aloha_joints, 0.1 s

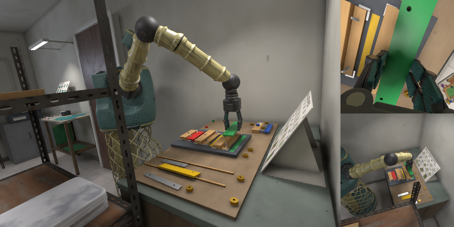R joints 139 42 10 98 -52 -50 -50, 728 -483 118, 0 1 -100, 91 -40 0, 50. Torso joints 675. Camera 563 -1425 404, -17 97 -19, 98 15 -12
[2.419, 0.741, 0.173, 1.718, -0.911, -0.875, -0.865, 0.44, 0.675]

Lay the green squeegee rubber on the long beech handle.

[2.398, 0.750, 0.153, 1.702, -0.921, -0.853, -0.815, 0.35, 0.675]
